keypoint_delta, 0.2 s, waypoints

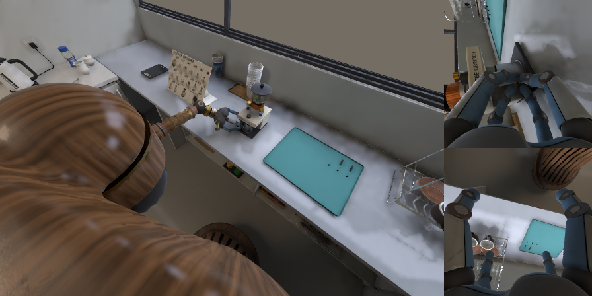R 574 338 -71, 0 100 0, -30 0 95, 195, tips 0 -110 179, 109 0 179, 0 109 179, -109 0 179. L 116 714 684, 90 42 -11, -38 64 -67, 19, tips 0 19 179, 20 0 179, 0 -20 178, -20 0 179. Base. Camera 1640, 0 82 57, 100 0 0

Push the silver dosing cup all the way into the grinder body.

R500500500501500500498500499m500500500r500500500 L470500500498503497502497503t500500500i500500500m500500500r500500500 B500500500
